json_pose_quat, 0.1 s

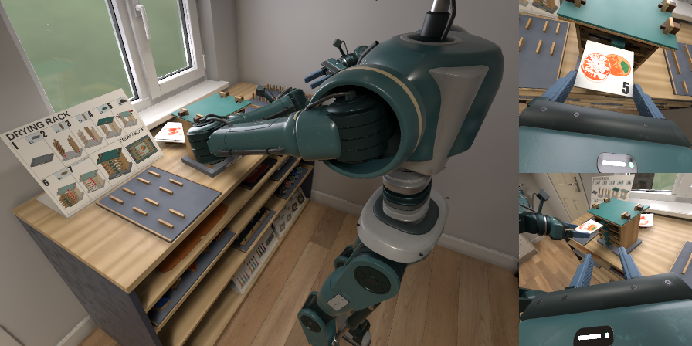R 429 -267 291, 53 77 -34, 83 -56 4, 46. L 480 4 202, 78 3 -62, 5 -100 0, 99. Base. Camera -99 638 654, 52 -60 -60, -76 -64 -2
{"right": {"position": [0.429, -0.267, 0.291], "rotation": [0.256, -0.718, -0.395, -0.513], "gripper": 0.046}, "left": {"position": [0.480, 0.004, 0.202], "rotation": [0.008, -0.900, -0.022, -0.435], "gripper": 0.099}, "base": [0.000, 0.000, 0.000]}

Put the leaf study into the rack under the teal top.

{"right": {"position": [0.423, -0.296, 0.276], "rotation": [0.200, -0.790, -0.362, -0.453]}, "left": {"position": [0.483, -0.008, 0.205], "rotation": [0.006, -0.900, -0.018, -0.435], "gripper": 0.088}}
